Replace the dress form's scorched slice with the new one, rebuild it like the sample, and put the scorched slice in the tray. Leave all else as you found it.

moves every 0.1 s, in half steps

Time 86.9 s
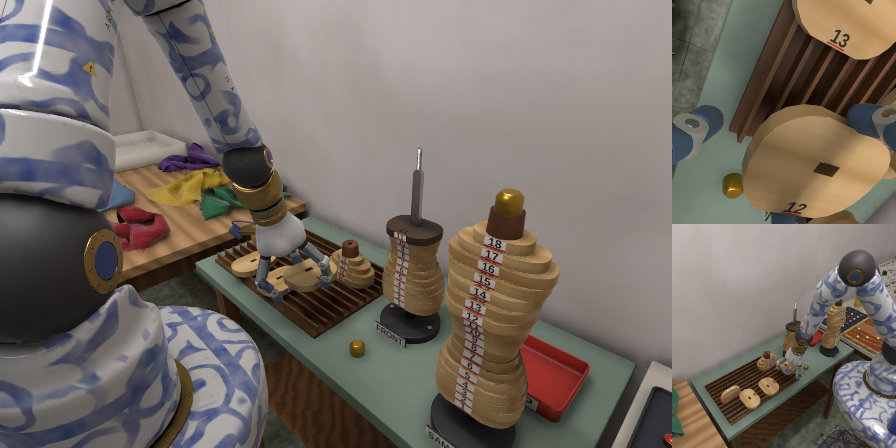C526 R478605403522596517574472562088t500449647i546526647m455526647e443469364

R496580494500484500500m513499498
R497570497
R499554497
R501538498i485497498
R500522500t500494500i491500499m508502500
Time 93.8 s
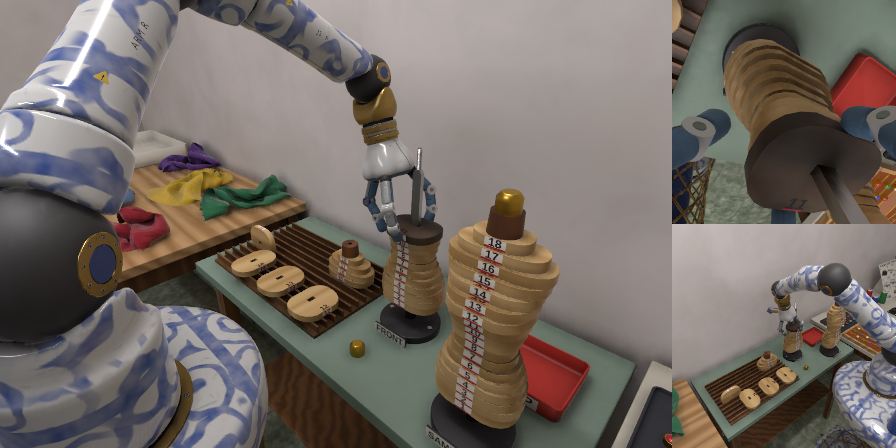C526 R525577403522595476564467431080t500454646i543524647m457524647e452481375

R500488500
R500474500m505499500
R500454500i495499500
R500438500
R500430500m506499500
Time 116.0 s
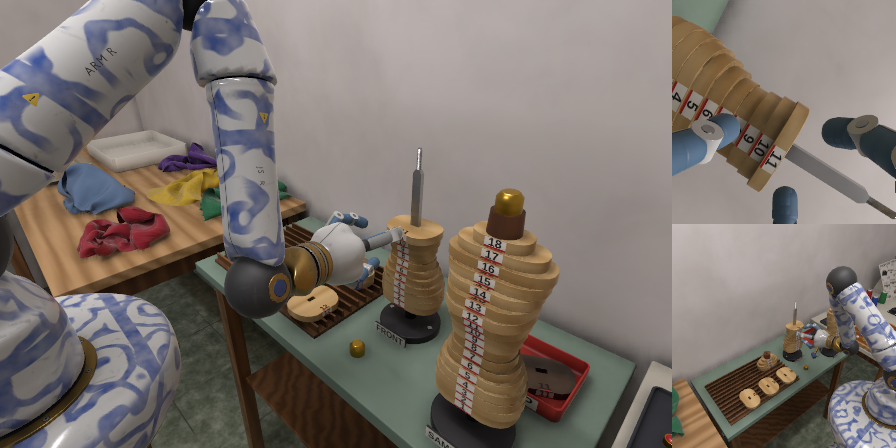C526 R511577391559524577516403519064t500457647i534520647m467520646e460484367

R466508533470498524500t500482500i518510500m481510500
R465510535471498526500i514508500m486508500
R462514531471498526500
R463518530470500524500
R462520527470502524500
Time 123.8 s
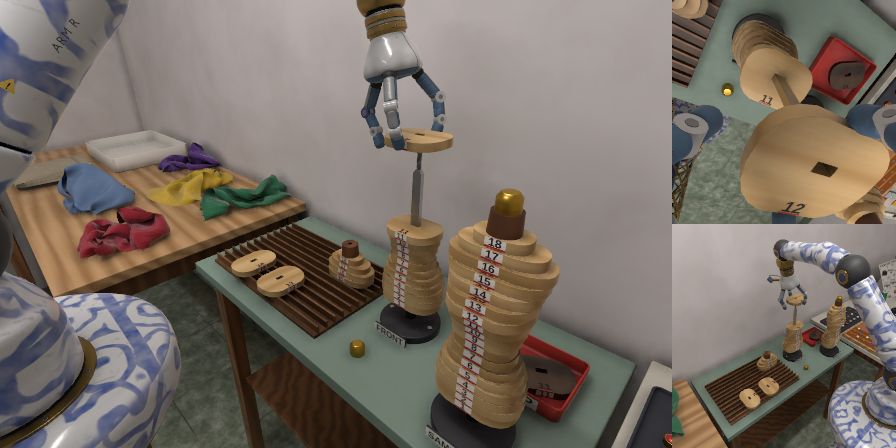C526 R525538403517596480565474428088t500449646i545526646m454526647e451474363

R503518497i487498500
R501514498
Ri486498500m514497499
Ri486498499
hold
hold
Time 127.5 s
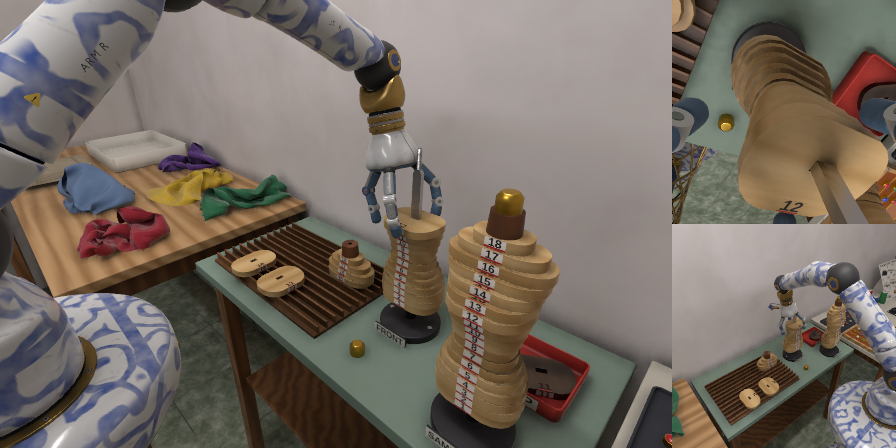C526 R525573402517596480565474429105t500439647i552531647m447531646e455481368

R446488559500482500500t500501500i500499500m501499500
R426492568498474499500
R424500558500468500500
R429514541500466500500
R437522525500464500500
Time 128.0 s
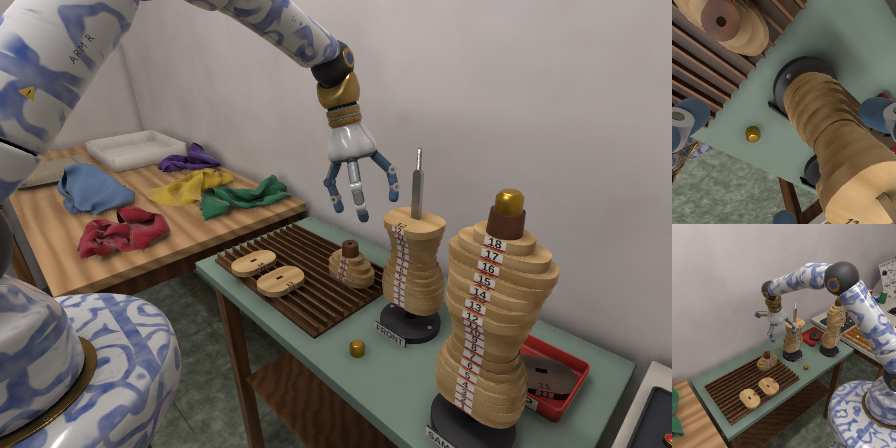C526 R508573417521596484580473446104t500440647i553530647m448530646e446478371

R442530514500462500500
R445530506502462501500
R447532501502464501500
R449534502502464501500
R448534503500462500500
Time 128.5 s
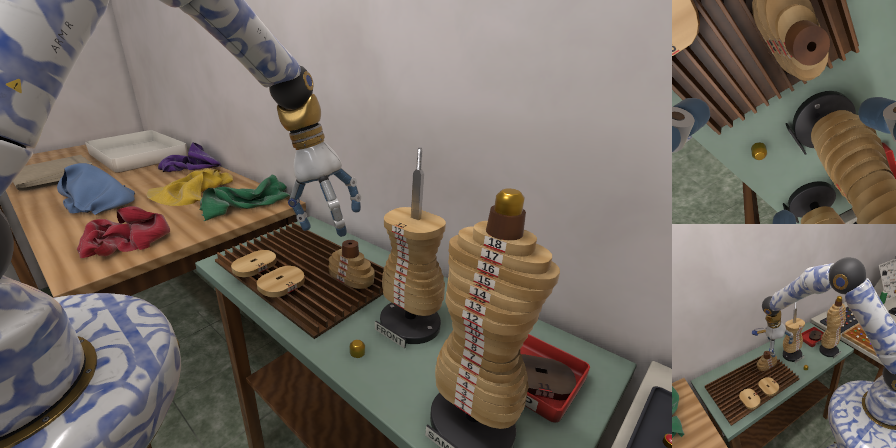C526 R494581419526596492593473476104t500440647i553530647m448530646e440473369

R448534503500462500500
R447534501500462500500
R449534502502464501500
R449532502502464501500
R448532503500462500500
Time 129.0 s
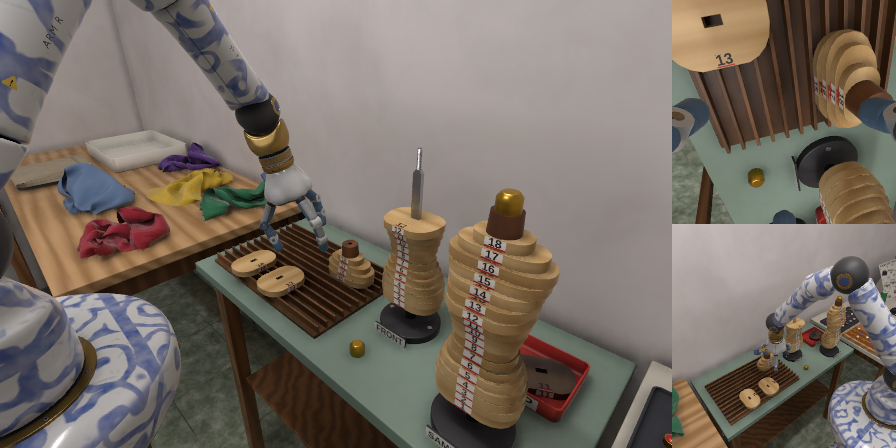C526 R480590420527596502596473508104t500440647i553530647m448530646e436471369

R448534503500462500500
R448534503500462500500
R450534500500464500500
R449534502500464500500
R451534502502464501500
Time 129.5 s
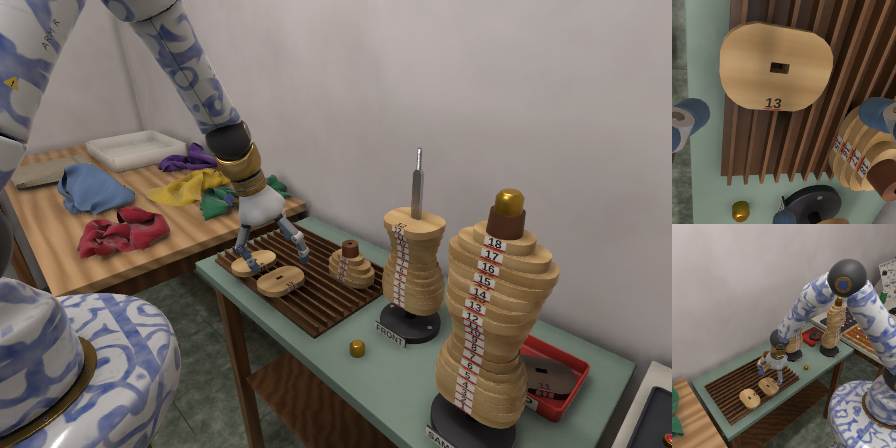C526 R466600421525596511587473540104t500440647i553530647m448530646e432472372

R448534503502462501500
R448534503500462500500
R451532502500464500500
R469520502500476500500
R487508499
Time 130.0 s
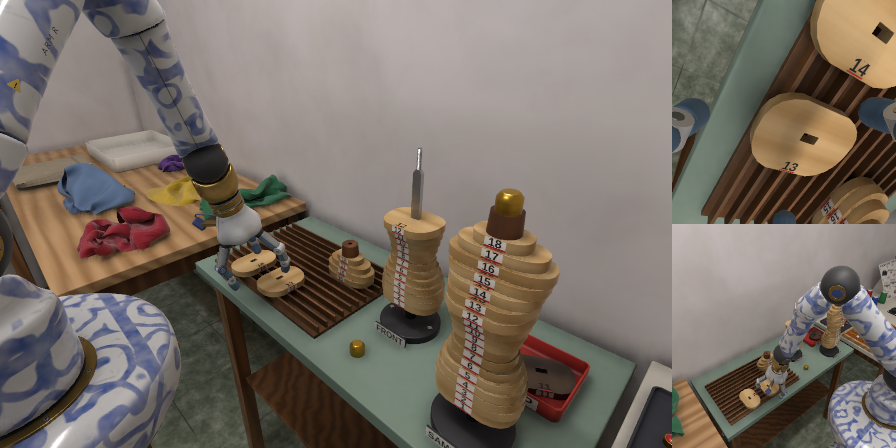C526 R454607423521596518571472565104t500440647i553530647m448530646e427474377

hold
hold
hold
hold
R522528505
R540556509
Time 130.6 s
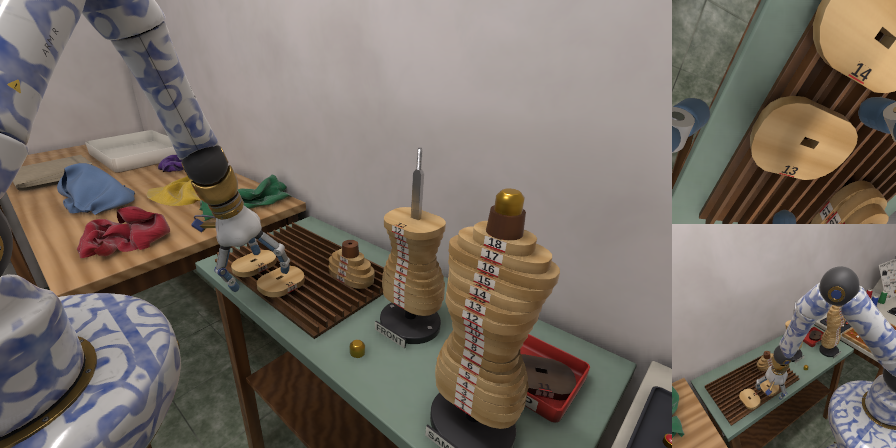C526 R455610423521596518571472565104t500440647i553530647m448530646e427476378

R534562508
R514548504t500502500i498499500m503498500
R500528500t500508500i493496500m505497500
Rt500510500i491495500
R500502500t500503500i496498500m505497500
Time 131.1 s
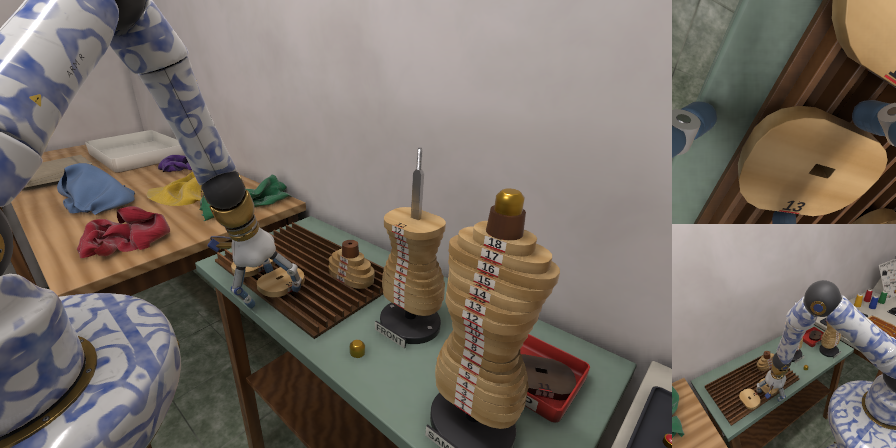C526 R459621424520596518571473565093t500446647i547527647m452528646e429485386

R500502500i496498500m505497500
Rt500498500
Rt500501500i499500500m500500501
Rt500504500m499501500
Rt500501500i497498500m504498500
Rt500505500i491495499m511494499
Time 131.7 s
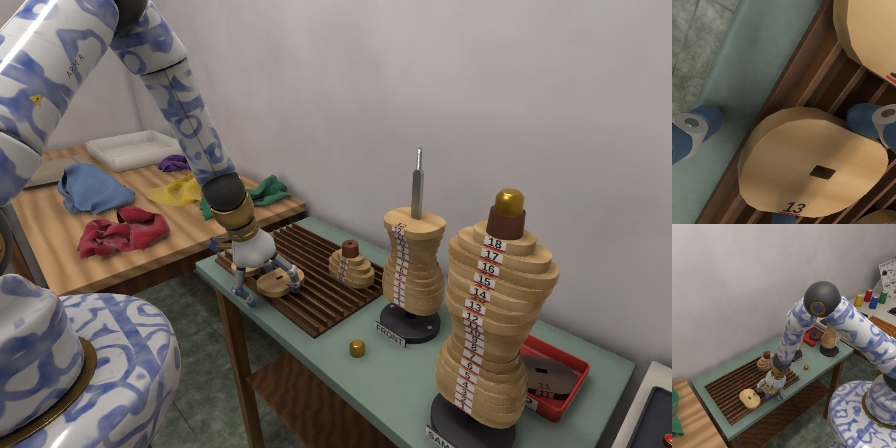C526 R459621424520596518571473565088t500448647i545526647m454526647e428485386

Rt500509499i484491498m517490498
Rt500512499i481490497m519490497
Rt500498500i499502500m501502500
hold
hold
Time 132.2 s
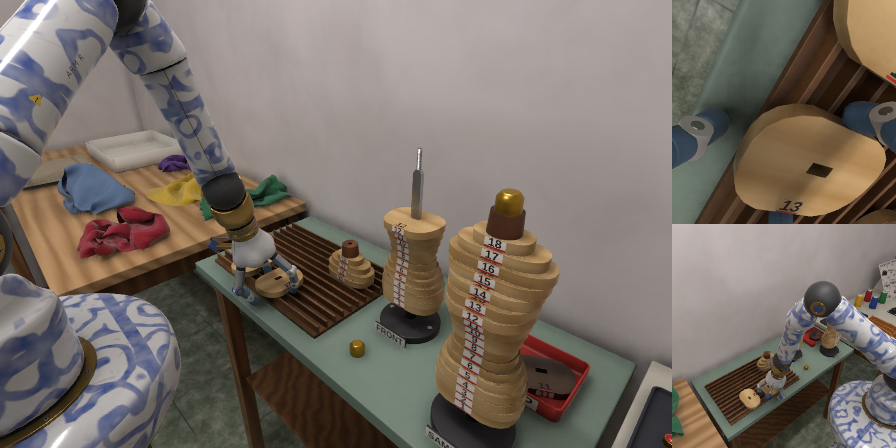C526 R459621424520596518571473565085t500451646i546524646m454524646e428485386

Ri497504500m503504500
hold
R500494500i496502500m504502500
R500480500m504500500
R503460499i495500500
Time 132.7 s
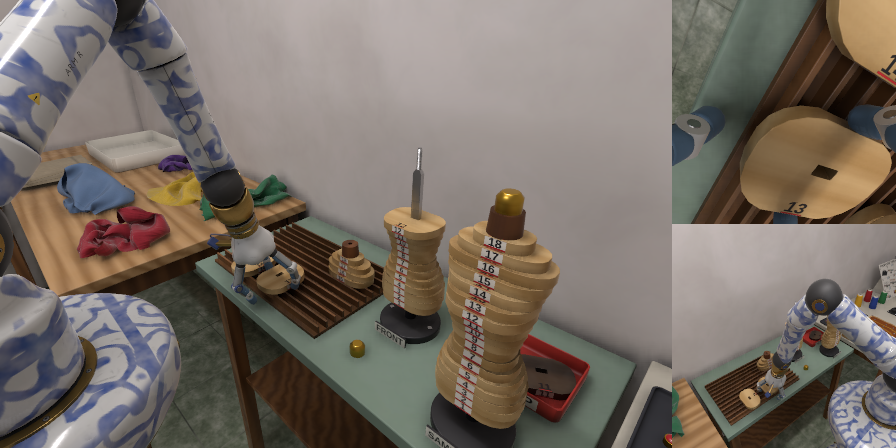C526 R459618424520596518571473565088t500450646i545527646m455527646e429484385

R505430498500506500500i495499500m505499500
R512406499500514500500i495498500m505498500e532436427
R521396496500524500500e530440422
R532400497500532500500i494498500m506497500
R533402499499536502500i494498500
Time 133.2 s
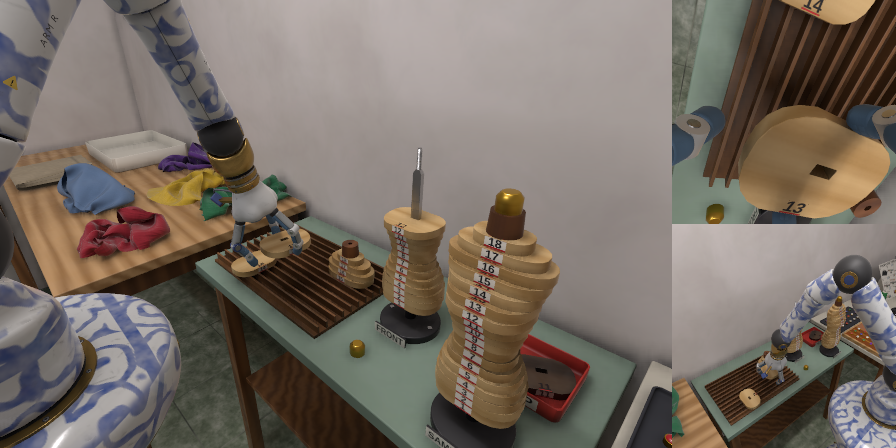C526 R465594423524596515582472550087t500450646i545526647m455526647e434470368

R534402497499538502500
R534402497500538500500i493498500m507498500
R534404497500538500500i493498500
R536404498500538500500
R538408497500536500500i493498500m508499500
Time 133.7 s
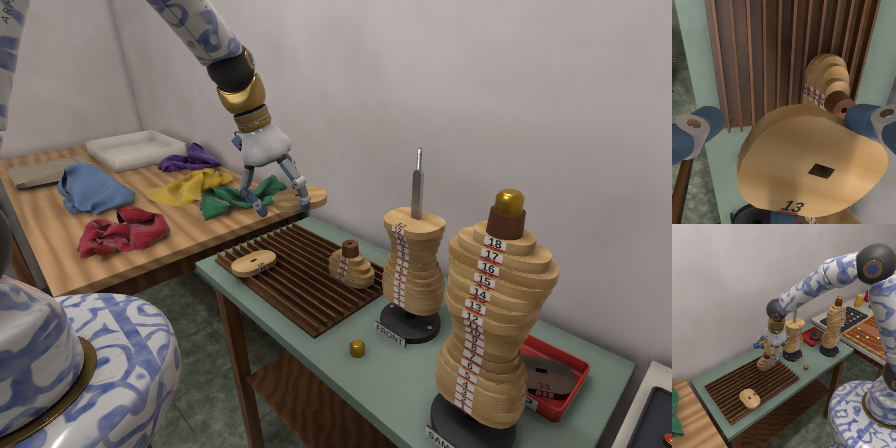C526 R474568422527596506594472519086t500450646i545525647m455525647e432462357

R539414495500536500500i492498500
R540424494498536499500
R544432489498538499500m508499500
R548442486500538500500i491498500m509499500
R550448485500538500500
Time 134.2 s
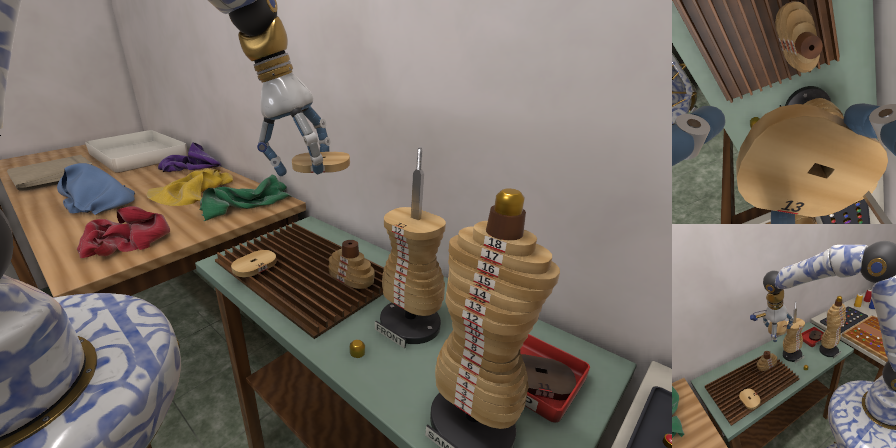C526 R486550419527596497595473487086t500450646i545525647m455525647e432461354

R551454483498538499500
R552460481498538499500i491498499m510499499
R555464480500536500500
R555468478500536500500
R555470478500538500500i490499499m510499499
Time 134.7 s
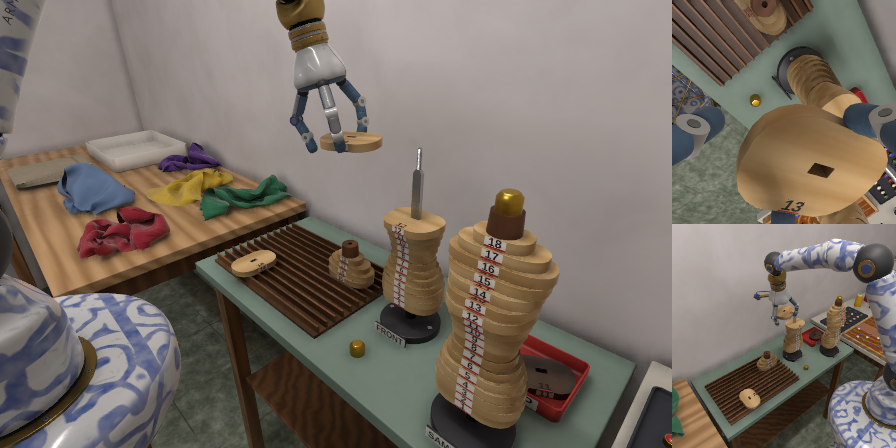C526 R500540414524596488586473456085t500450646i545524647m455525647e436463356

R556470477498538499500m511499499
R559472476498536499500
R564476474501534498500
R566484474501530498500i489499498
R562496473498522499500m511498498
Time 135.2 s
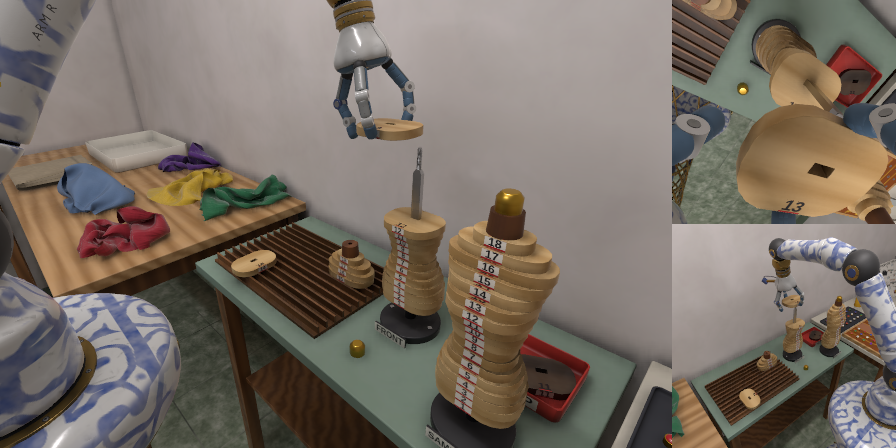C526 R516534407519596481568473432085t500450646i545524646m455525647e445469360

R557508475498512499500
R552516477i488500499m512498498
R541516481
R522510490500500500500
hold
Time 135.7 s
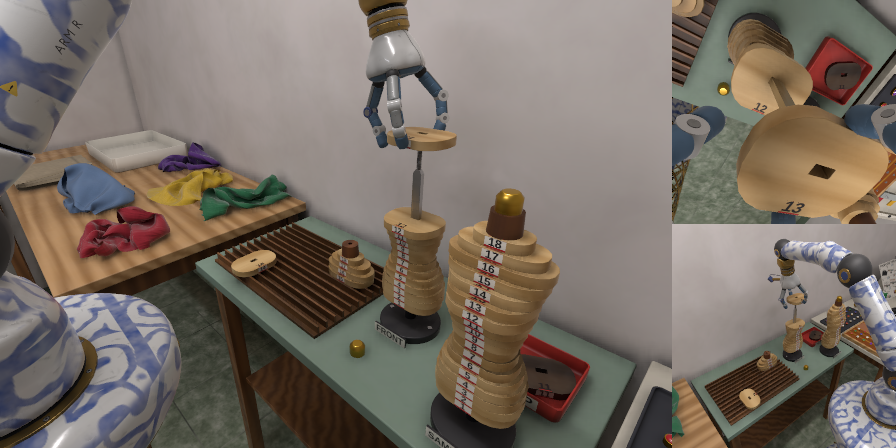C526 R526537402518596480565473429086t500450646i545525646m456525646e452474362

Ri487499499
hold
Rm513498499
R500500500i487499500
R499508502502500501500
R498514504503500503500i486498500m513498500
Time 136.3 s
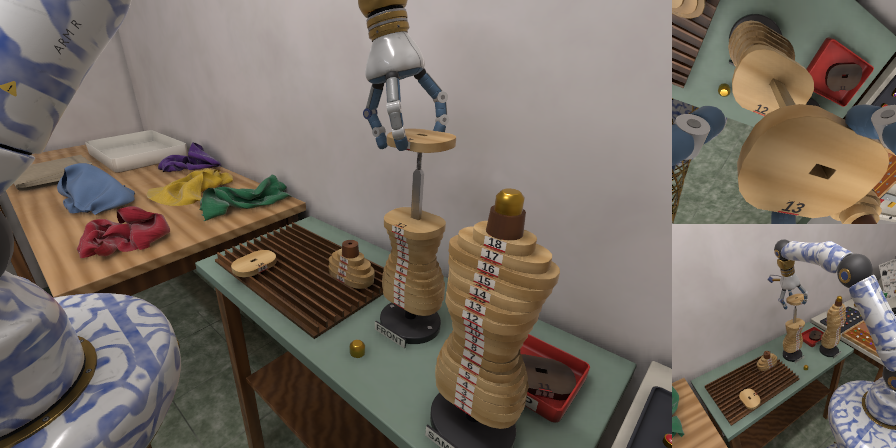C526 R525539402518596480566473429086t500450646i545526647m456525646e452474362

R498516504
R499514502m514498500
Ri486498499m514498499
R500502500
Ri486497498
Ri485497498m515498498
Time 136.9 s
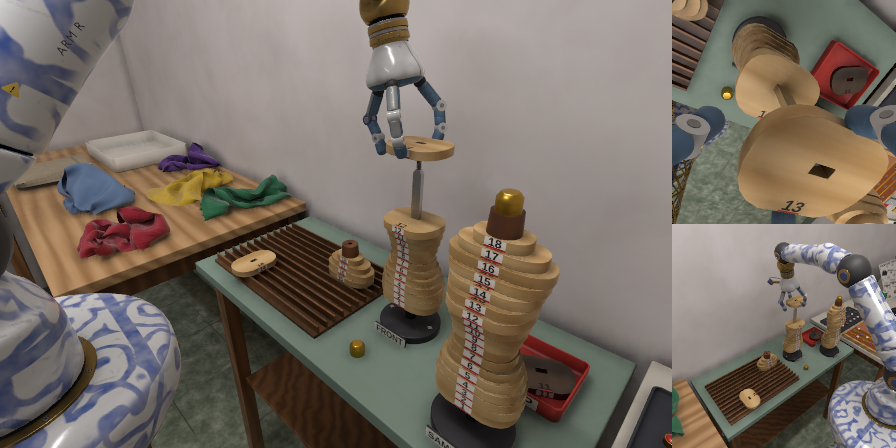C526 R525541403517597481566474429086t500450646i544526647m455525647e453475362

R500502500
R500516500
R500530500
R498536499
R498536499m516498498
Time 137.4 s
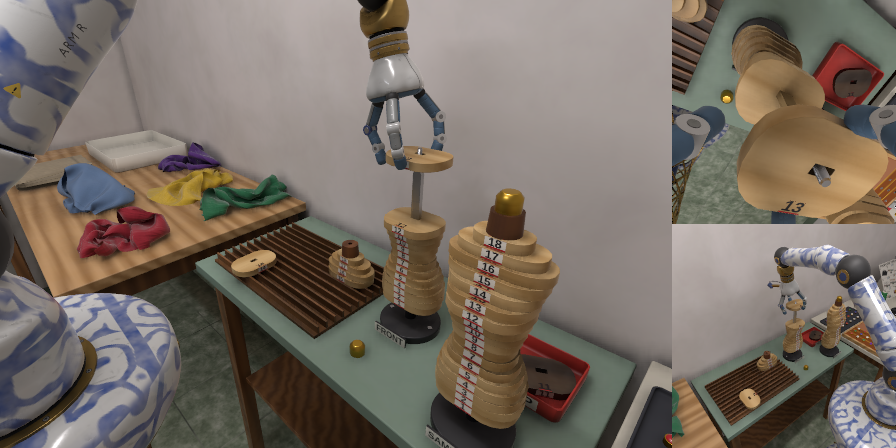C526 R525546403517597481566474429085t500450646i544525647m455525647e453475362

R500536500
R500538500i485497498
R500544500
R500550500498500499500m516498498
R500558500i484497498e513512506
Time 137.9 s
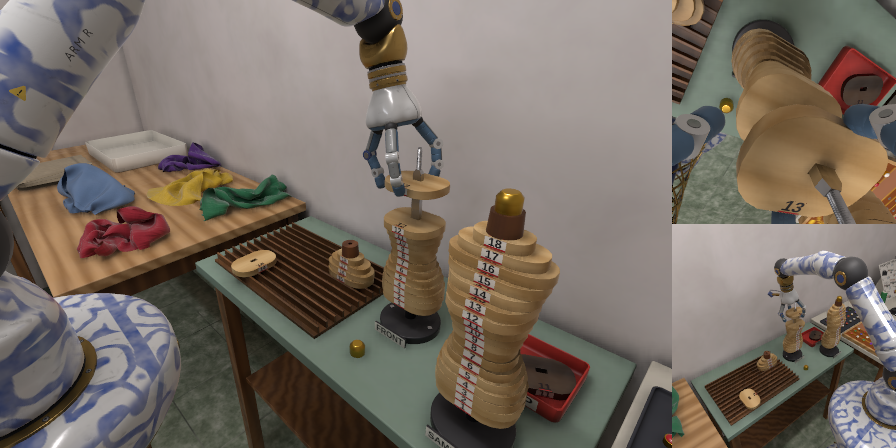C526 R525558403517597480566474429085t500450646i544525647m456525647e454477364

R500562500m517498498
R501554498
R500542500t500496500i487500498m514500499
R500522500t500491500i493503499m508503500
R500508500t500491500i495504499m506504500
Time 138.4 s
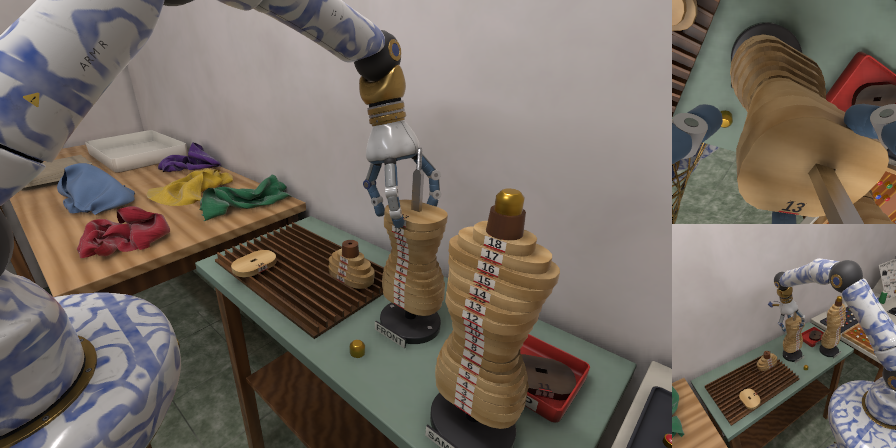C526 R525570403517596480566474430088t500446647i545526646m456526647e457480366

R500500500i496505500m505504500
Ri497505500m504504500
R501498498i498504501m502504500
Ri499503500m501504500
Ri500502500m500503500
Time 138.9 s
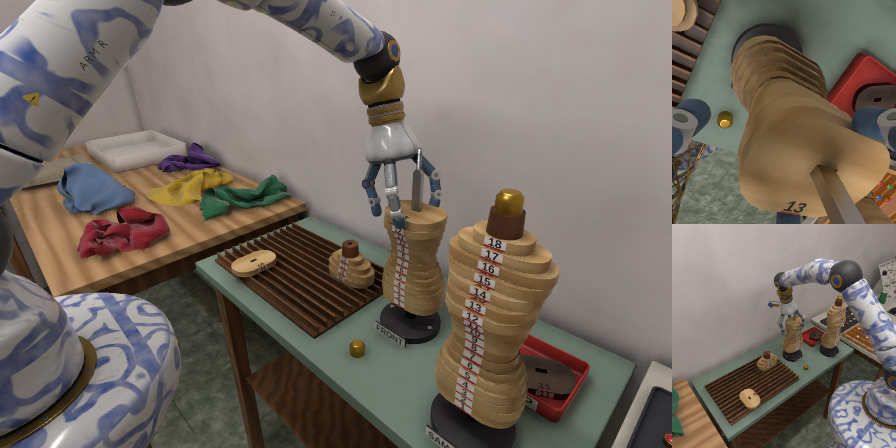C526 R525570403517596480566474430097t500440647i546531647m455530647e456480366

Ri501502500m499502500
Ri501501500m498502500
Ri502501500m498501500
Ri504499500m496499500
Ri504498500m495498500
Ri504498500
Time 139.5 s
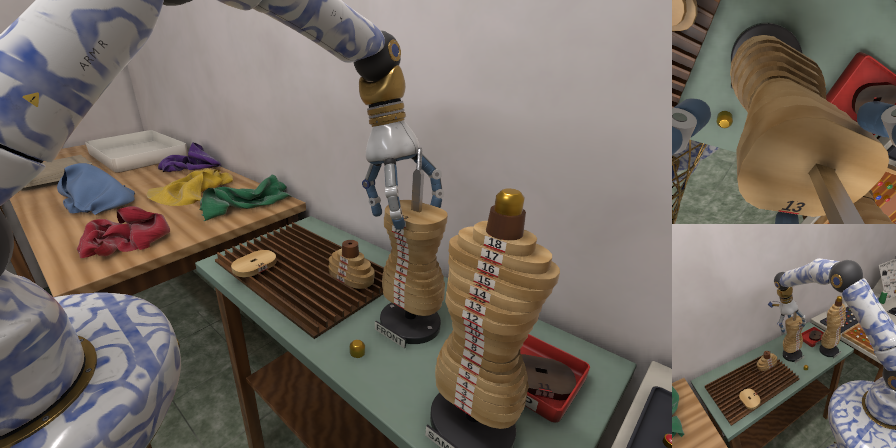C526 R525570403517596480566474430102t500440647i550530647m450531647e456480366

Ri502499500
hold
R497498503
R475494528500492500500
R446490557500482500500t500503500i498499500m501499500
R426492570499474497500t500502500
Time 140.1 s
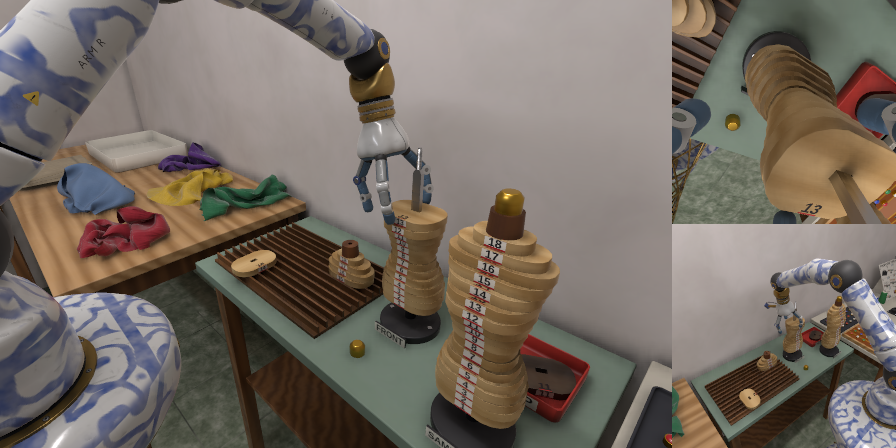C526 R520569409518596481570474434103t500441647i551530647m448530647e454479367

R418498567501470498500t500507500i492496500m507496500
R420512552500468500500t500502500i498499500m502498500
R424524539500464500500t500503500i495497500m504497500
R428532529500462500500t500498500i502501500m499500500
R429536521500464500500t500499500
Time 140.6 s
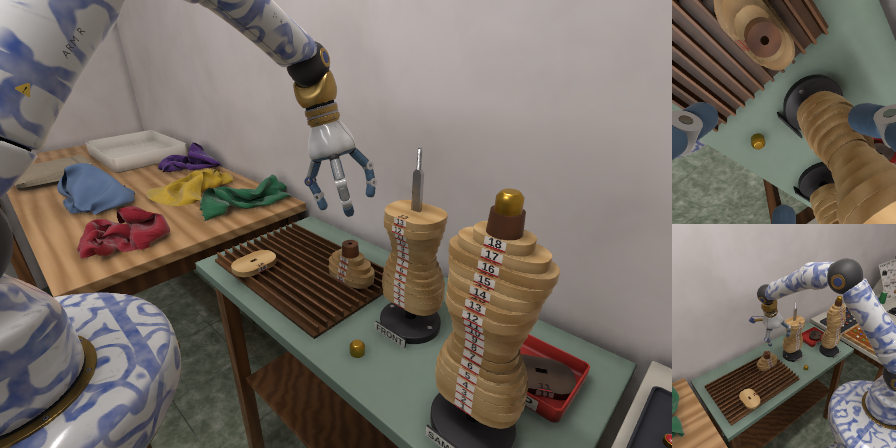C526 R500573422525596488586472458092t500445647i546527647m453527647e443475370

R430538520500464500500
R430538520500462500500
R432536520502462501500
R432536520502464501500
R432536520500464500500
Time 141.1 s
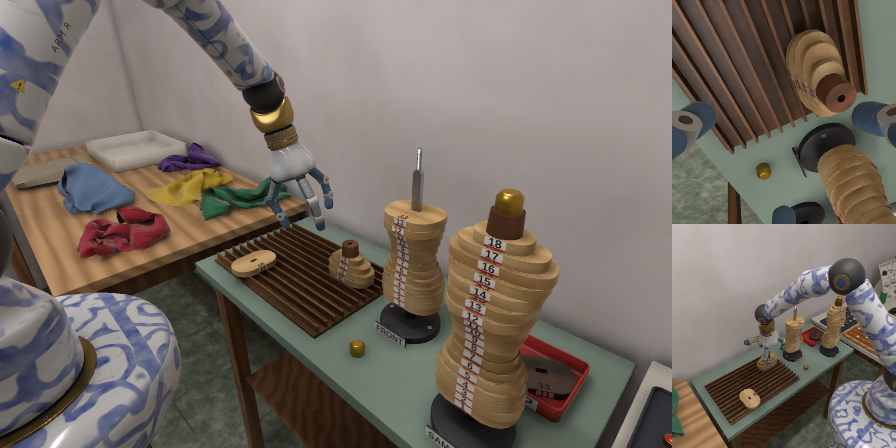C526 R482583428528596497595472489095t500444647i548528647m452528647e437473371

R431538522501462498500
R431538522501462498500
R430536520500462500500
R432536520500464500500e488508512
R432538520502464501500e487510514
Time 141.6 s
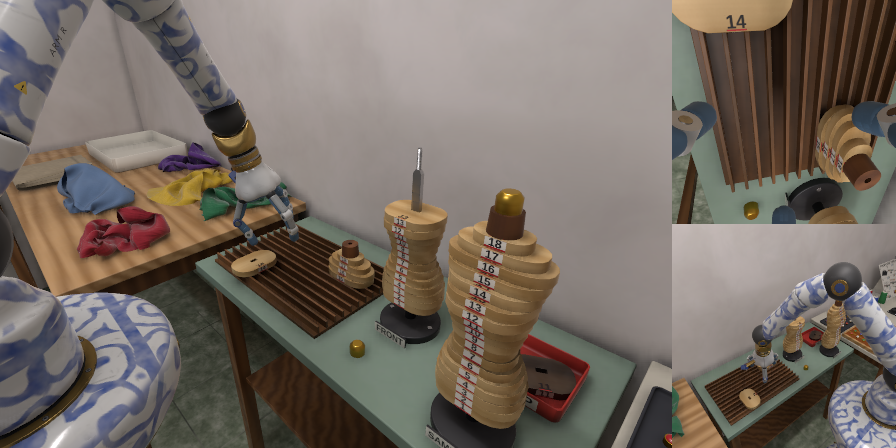C526 R463593434528596506593471522095t500444647i548528647m452528647e431474375

R432538520502462501500
R433538519500462500500
R432536520500462500500
R432538520500464500500
R434536521500464500500
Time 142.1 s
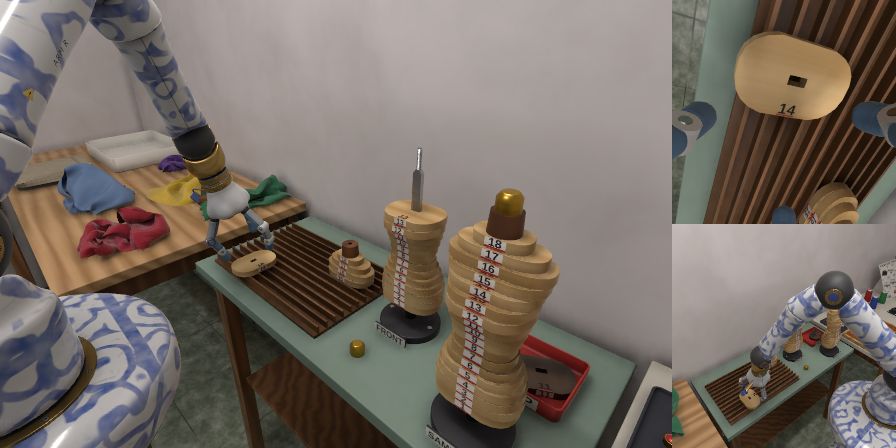C526 R445603440524596516581471552095t500444647i548528647m452528647e425478381

R437534520500464500500
R457522514502476501500
hold
hold
hold
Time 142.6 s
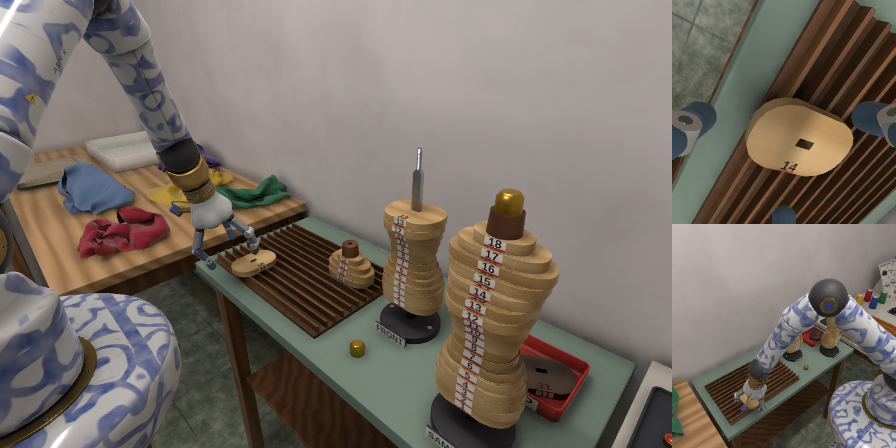C526 R436608443521596520570471565095t500444647i548528647m452528647e421480384

R500500500
hold
R510512502
R530540507
R536558507500498500500
R523556503
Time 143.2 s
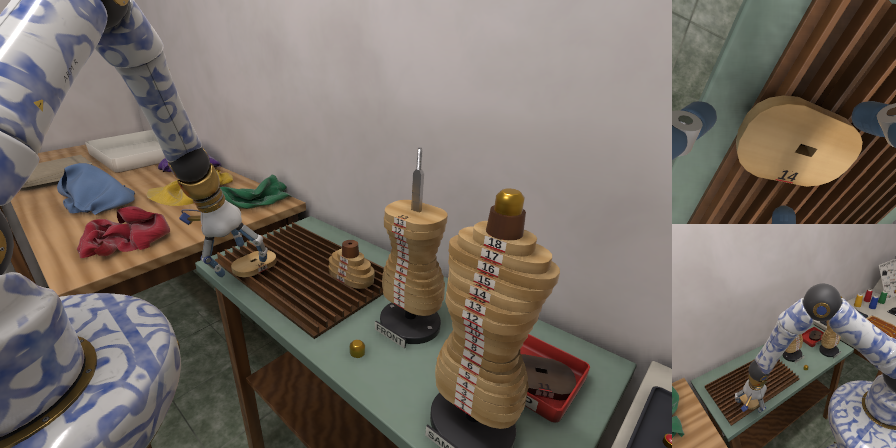C526 R440615444521596520570471565095t500444647i548528647m452528647e423486388

R506538501t500505500i496497500m504498500
R498520499m508495500
R500508500
R500502500t500504500i496498500m504498500
Rt500504500i496498500m503499500
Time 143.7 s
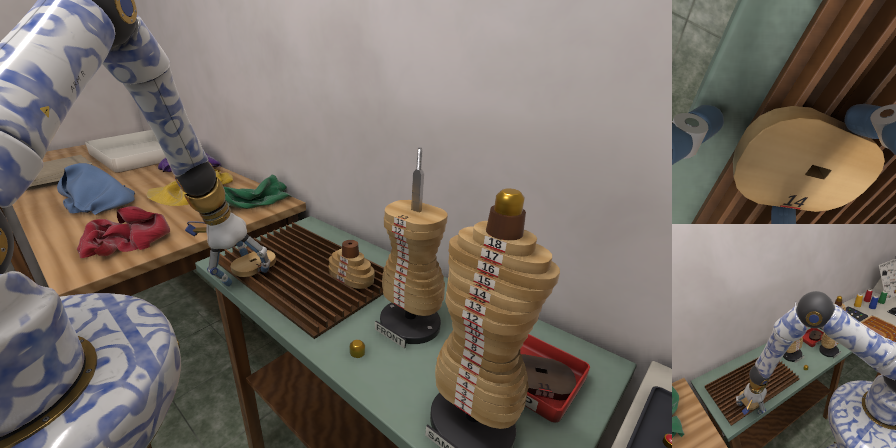C526 R441621444521596520570471565084t500449647i545525647m458524647e422490391

Rt500504500i496498500
Rt500502500i496498500m505498499
Rt500506499i490495499m511494498
Rt500510498i484491497m517490496
Rt500511498i482491497m518491496
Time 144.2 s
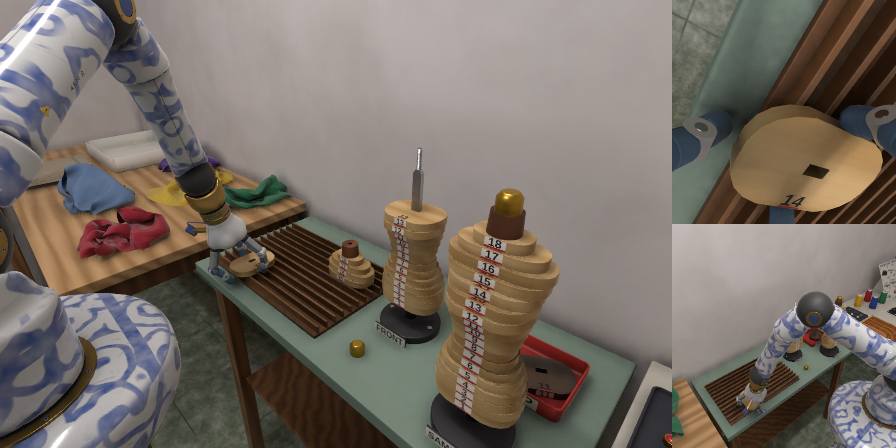C526 R441621444521596520570471565074t500457646i542522647m460520646e422490391

Rt500497501i497501500m500503500
Rt500493502m499505501
Rt500492502i496503501m499506501
Rt500497500i496502500m501505500
Ri496501500m503503500
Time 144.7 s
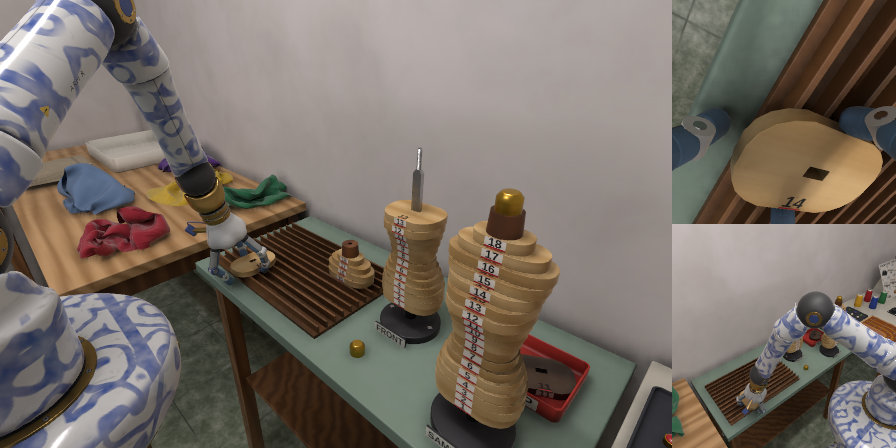C526 R441621444521596520570471565080t500453647i542524647m457524647e422490391

Ri496500500
Rm504500500
R500488500i496499499m505499500
R500472500i495499499m505498500
R505442498500504500500m506498500
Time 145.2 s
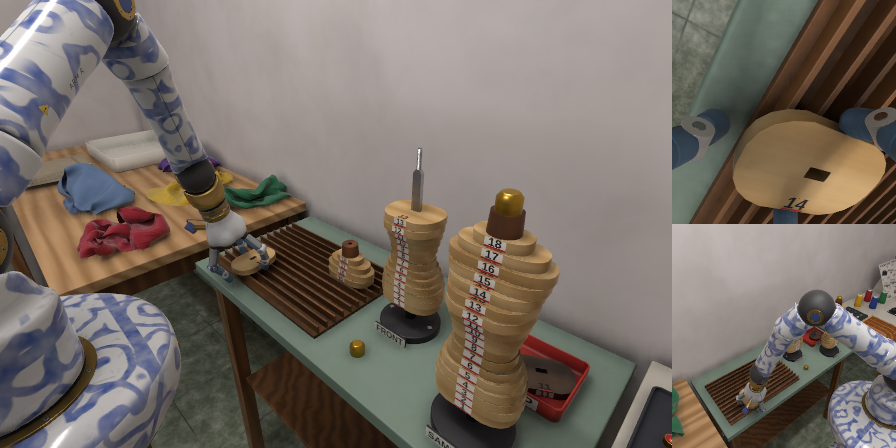C526 R441618444521596520570471565080t500453646i541524647m458526647e423488389

R511414494500510500500m506498499
R523398493500520500500m507498499e527440444
R534396491500530500500i495499499m507497499e525446443
R542400490498536499500
R542402488498538499500i494498499
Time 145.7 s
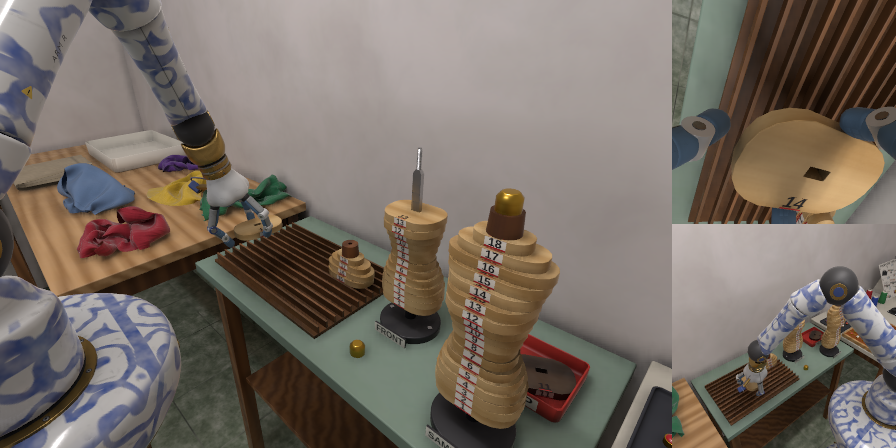C526 R448594442525596516581470550079t500453646i542524646m458524647e428474376

R544400489500538500500i493498500m507498500
R544402489499538502500
R547402488499538502500m508498499
R547404488498540499500
R550408487498540499500i492498499
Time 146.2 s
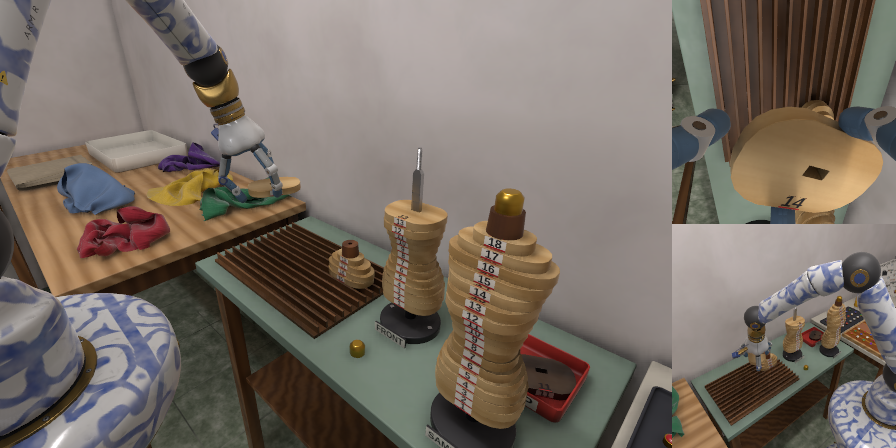C526 R460568438528596506594471519078t500453646i542523647m459523647e428466365

R551416483500538500500m508499499
R558426477500538500500
R562434473498538499500i491498499m509499499
R566446470498538499500i491499499
R571452463498538499500i490499499
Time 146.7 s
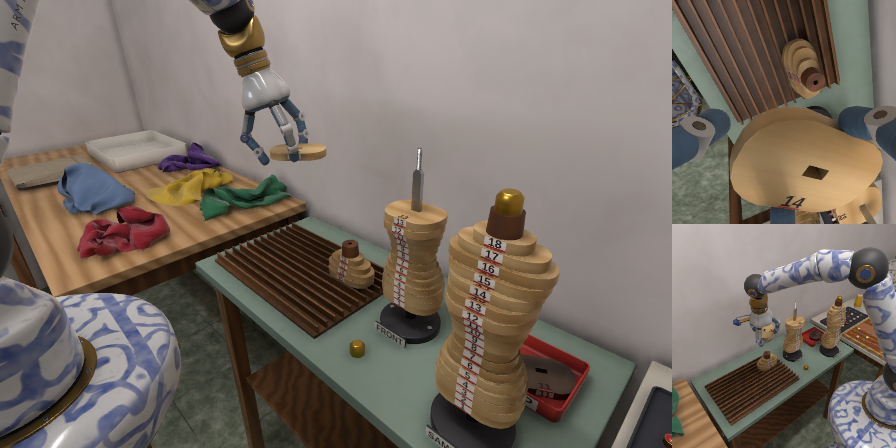C526 R476549432528596496595471485078t500453646i542523647m459523647e430464361

R573460458500538500500
R576466457501538498500m509500499
R578470456499538497500
R578472456498538499500i489499499m510500499
R578472456500538500500
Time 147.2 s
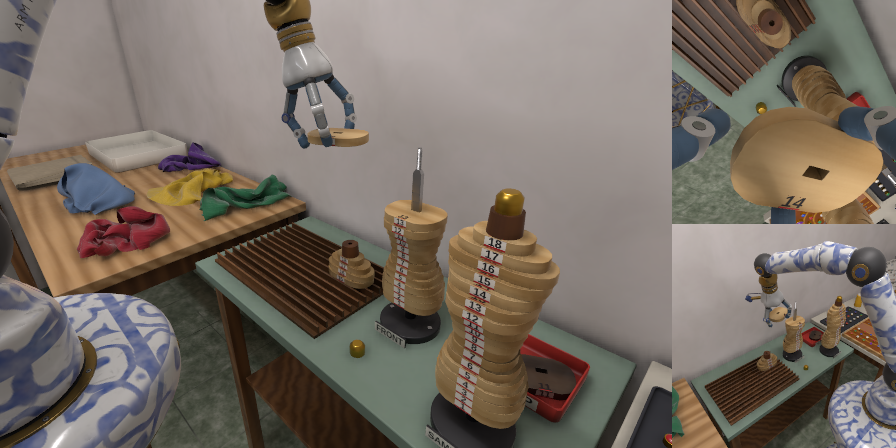C526 R495540420525596486584471454078t500453646i541523647m459523647e436466361

R581470455500538500500
R581474455498536499500
R578480456498534499500i488498499
R572492460500524500500m511499499
R565504465501514498500
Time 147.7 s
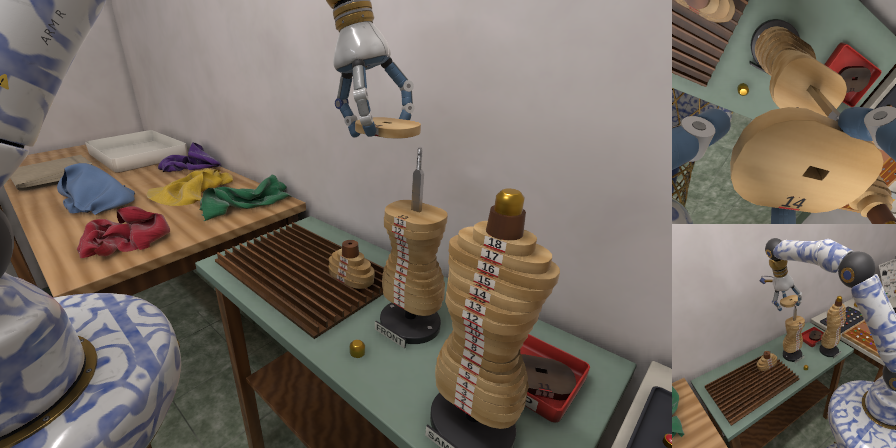C526 R516534408520596479566471431078t500453646i541523647m459523647e447471363

R556514472
R547518477i488498499
R531514485i487498499
R514506493m512499499
hold
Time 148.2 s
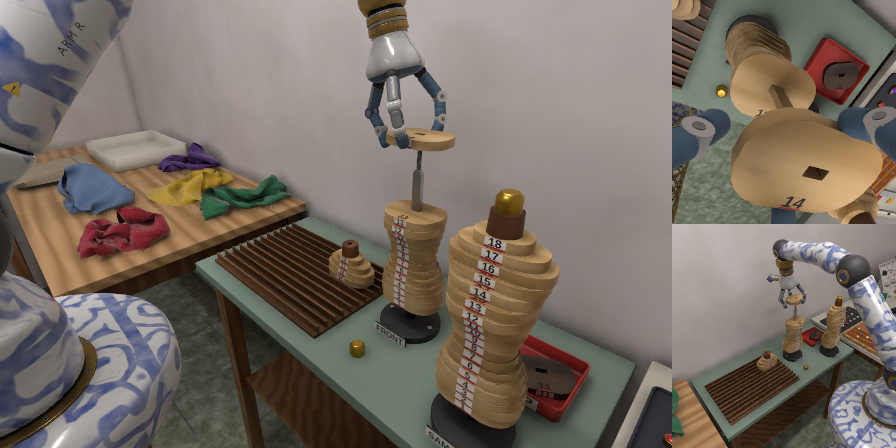C526 R526538403520596479564471429078t500453646i541523647m459523647e452475363

hold
R502506501501502503500i487499498
R503514499503502503500m513498499
R503516499e511502494
R500512500m514498498
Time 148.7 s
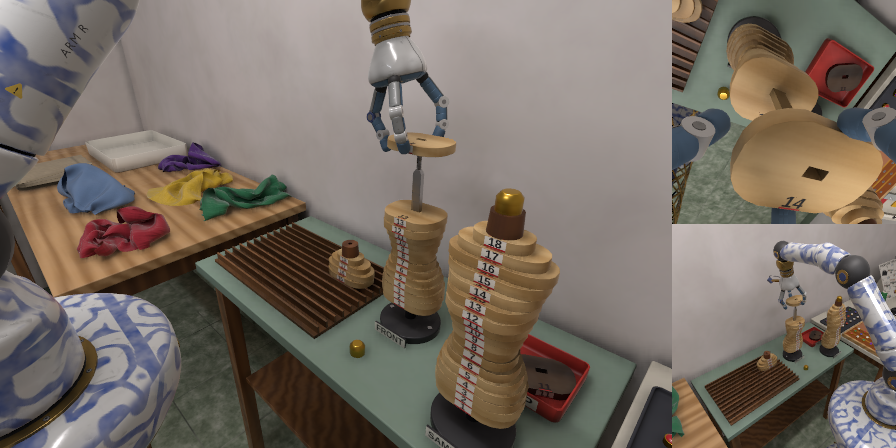C526 R527540403518596480564473428078t500453646i540523647m458524647e454475362

hold
hold
R498500499m514498498
Ri487498497m515498498
R500500500i486498497
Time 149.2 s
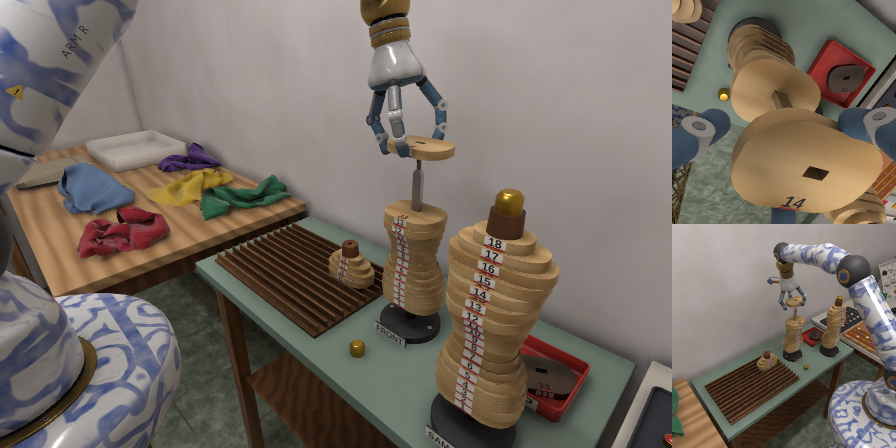C526 R526541403518596480564473428078t500453646i541523647m459523647e454475362

R500502500
R500514500
R500526500
R500532500m516498497
R500534500499500502500i486498498
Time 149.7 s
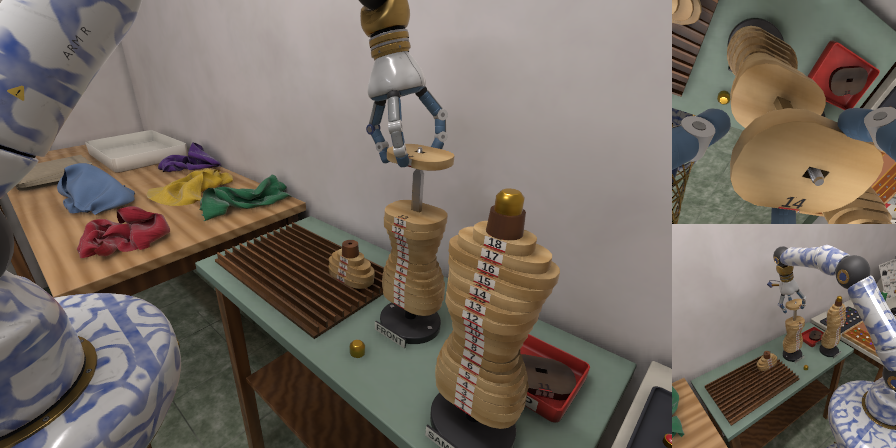C526 R526545403518596480564473428078t500453646i541523646m459523647e454476362

R500532500
R500534500
R500536500i485498498
R500540500
R500548500499500497500
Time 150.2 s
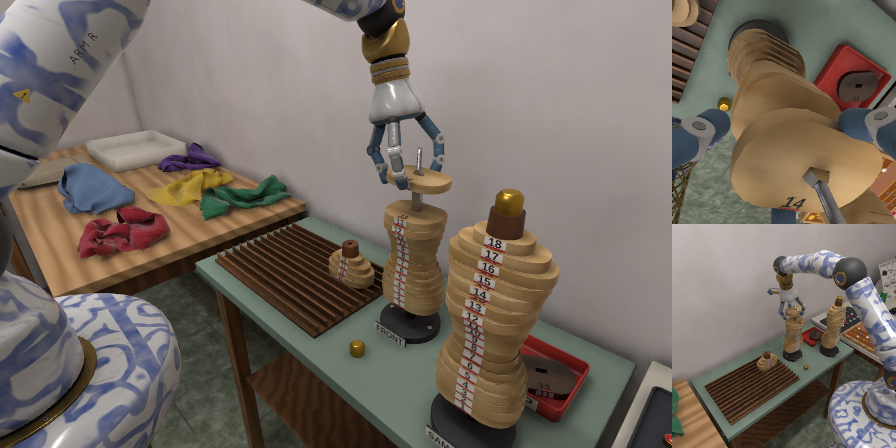C526 R526555403517596479564473428078t500453646i541523646m459523646e455478364

R500554500m516498497
R500550500i484498499
R500538500t500497500i487500499m514499498
R500520500t500491500i493503500m508503499
R500508500t500491500i495504500m506504500
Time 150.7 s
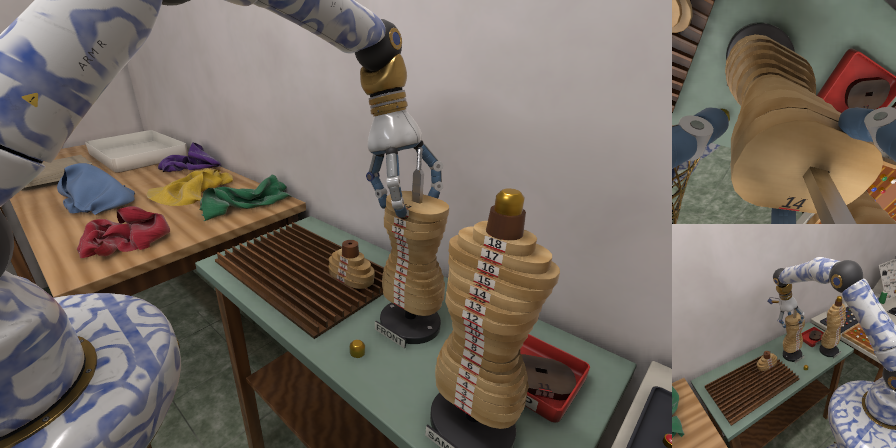C526 R526566403518596479564472428080t500450647i541524647m459524646e456480366

Ri496504500m505504500
Ri498504500m504504500
Ri499504500m503504500
Ri500504500m501503500
Ri501503500m500503500
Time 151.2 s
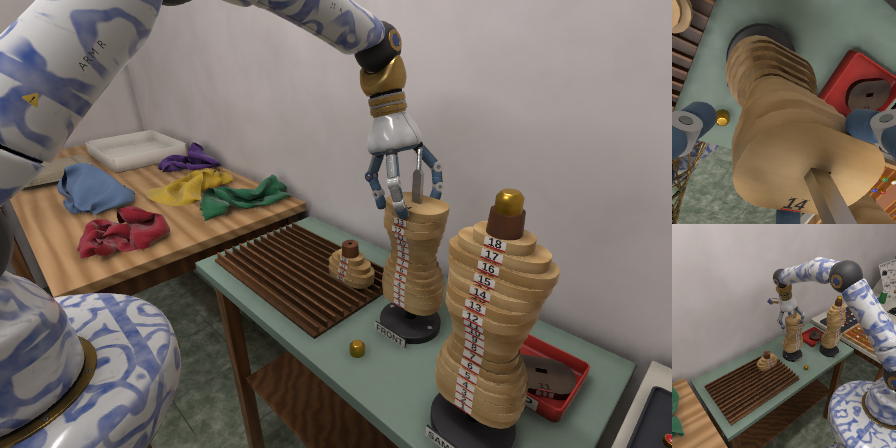C526 R526566403518596479564472428089t500444646i542528647m458528647e456480366

Ri502502500m499502500
Rm498502500
R500498500i504499499
Ri504498499m496499500
Ri504498500m496498500
